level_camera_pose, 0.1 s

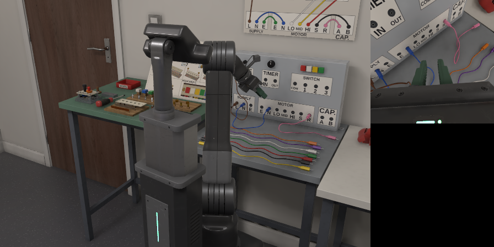R 318 506 1539, 65 70 27, 38 0 -92, 21. Base. Camera 671, -1 38 92, 100 2 0
R580626635565570527538500408021 B500500500

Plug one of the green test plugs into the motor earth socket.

R585631623569570518525500403021
